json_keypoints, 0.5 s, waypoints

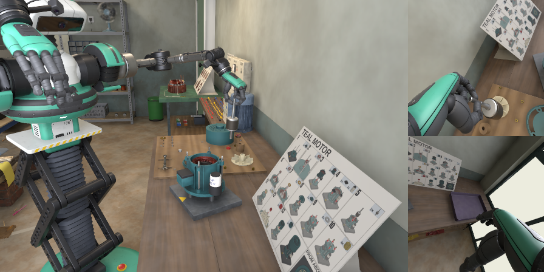R 462 -212 424, 0 0 -100, 100 0 0, 96, tips 15 -12 123, 21 106 124, 4 106 125, -13 107 122, -28 104 102. L 483 491 260, 0 -1 -100, -99 -11 0, 0, tips 18 -35 107, 19 -54 110, 6 -45 63, -10 -43 56, -22 -42 51. Base. Camera 1041 -469 539, -56 75 -35, 80 60 0
{"right": {"points": [462.2, -211.5, 544.0, 403.9, -211.6, 424.1, 519.9, -211.7, 423.8], "thumb": [15.0, -12.0, 123.1], "index": [21.1, 105.6, 124.2], "middle": [4.0, 106.3, 125.3], "ring": [-12.5, 106.7, 121.6], "little": [-28.1, 104.4, 102.2]}, "left": {"points": [483.6, 492.0, 380.3, 473.1, 490.2, 260.4, 493.1, 492.3, 260.3], "thumb": [17.9, -34.7, 107.3], "index": [18.6, -54.1, 109.6], "middle": [6.2, -45.4, 62.8], "ring": [-10.1, -43.1, 55.8], "little": [-22.0, -41.9, 50.7]}, "base": [0.0, 0.0, 0.000]}

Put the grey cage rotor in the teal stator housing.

{"right": {"points": [461.3, -212.3, 544.1, 403.1, -212.2, 424.2, 519.1, -212.3, 424.1]}, "left": {"points": [523.6, 309.5, 447.2, 513.5, 307.6, 327.2, 533.5, 308.3, 327.2], "thumb": [20.3, -58.4, 89.7], "index": [24.7, -31.3, 89.6], "middle": [6.2, -45.5, 62.8], "ring": [-10.4, -42.5, 56.1], "little": [-21.5, -41.5, 51.0]}}
